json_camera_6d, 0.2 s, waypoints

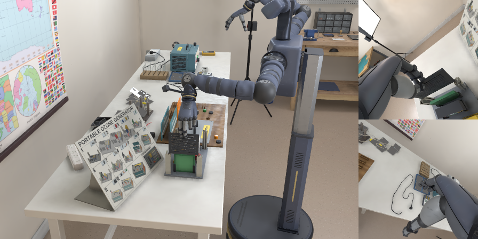R 361 -575 2344, 0 91 42, -95 -13 29, 96, tips 15 -12 123, 21 106 124, 4 106 125, -13 107 122, -28 104 102. L 20 59 1531, 2 93 37, 13 -37 92, 0, tips 15 -40 124, 24 -54 125, 6 -54 125, -10 -43 56, -22 -42 51. Base. Camera 909, 0 -91 -42
{"right": {"position": [0.361, -0.575, 2.344], "rotation": [-0.316, 0.401, -0.860, -0.949, -0.130, 0.288], "gripper": 0.096, "thumb": [0.015, -0.012, 0.123], "index": [0.021, 0.106, 0.124], "middle": [0.004, 0.106, 0.125], "ring": [-0.013, 0.107, 0.122], "little": [-0.028, 0.104, 0.102]}, "left": {"position": [0.020, 0.059, 1.531], "rotation": [-0.991, -0.029, 0.133, 0.134, -0.371, 0.919], "gripper": 0.000, "thumb": [0.015, -0.040, 0.124], "index": [0.024, -0.054, 0.125], "middle": [0.006, -0.054, 0.125], "ring": [-0.010, -0.043, 0.056], "little": [-0.022, -0.042, 0.051]}, "base": [0.000, 0.000, 0.000]}

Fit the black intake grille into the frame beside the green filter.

{"right": {"position": [0.361, -0.575, 2.344], "rotation": [-0.316, 0.401, -0.860, -0.949, -0.130, 0.288], "gripper": 0.096, "thumb": [0.015, -0.012, 0.123], "index": [0.021, 0.106, 0.124], "middle": [0.004, 0.106, 0.125], "ring": [-0.013, 0.107, 0.122], "little": [-0.028, 0.104, 0.102]}, "left": {"position": [0.020, 0.069, 1.535], "rotation": [-0.991, -0.024, 0.134, 0.134, -0.371, 0.919], "gripper": 0.000, "thumb": [0.019, -0.058, 0.117], "index": [0.022, -0.045, 0.123], "middle": [0.006, -0.046, 0.121], "ring": [-0.010, -0.043, 0.056], "little": [-0.022, -0.042, 0.050]}, "base": [0.000, 0.000, -0.001]}
